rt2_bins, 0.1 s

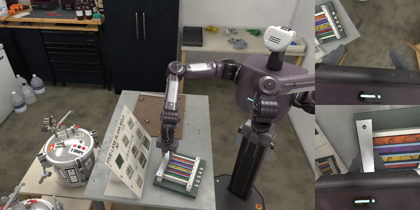R 541 -278 83, -1 1 -100, -33 94 1, 28. L 512 123 404, 0 0 -100, 0 100 0, 110. Base. Camera 1259 277 1162, -59 -51 -62, -65 76 -1

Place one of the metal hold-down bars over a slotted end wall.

0 128 128 126 128 128 128 255 128 128 128 128 128 128 0 128 128 128
